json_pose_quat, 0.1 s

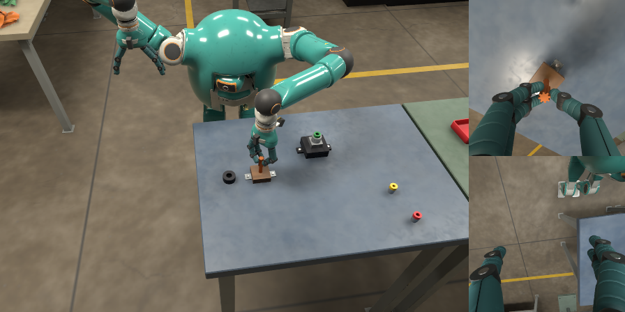R 305 -317 252, 0 0 -100, 0 100 0, 126, tips 0 -75 146, 12 74 147, -12 74 147. L 569 65 83, 0 -1 -100, 78 63 -1, 8, tips 0 12 145, 12 -12 146, -12 -12 146. Base. Camera 1278 -59 912, -66 3 -75, 5 100 0
{"right": {"position": [0.305, -0.317, 0.252], "rotation": [0.000, 0.000, 1.000, 0.000], "gripper": 0.126, "thumb": [0.000, -0.075, 0.146], "index": [0.012, 0.074, 0.147], "middle": [-0.012, 0.074, 0.147]}, "left": {"position": [0.569, 0.065, 0.083], "rotation": [0.001, 0.430, 0.903, -0.004], "gripper": 0.008, "thumb": [0.000, 0.012, 0.145], "index": [0.012, -0.012, 0.146], "middle": [-0.012, -0.012, 0.146]}, "base": [0.000, 0.000, 0.000]}

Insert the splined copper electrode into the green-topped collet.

{"left": {"position": [0.569, 0.065, 0.105], "gripper": 0.000, "thumb": [0.000, 0.002, 0.141], "index": [0.012, -0.005, 0.144], "middle": [-0.012, -0.004, 0.143]}}
